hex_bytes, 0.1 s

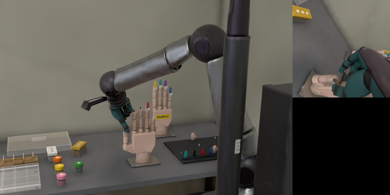R -71 472 1316, 38 91 15, -28 -4 96, 17, tips 15 25 124, 15 69 126, 7 44 71, -10 41 62, -22 39 56. Camera 616, 0 27 96, 100 -1 0

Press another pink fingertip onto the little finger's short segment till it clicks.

7F380E7DD800800800D388008008008008008008008008008017F980E800800800
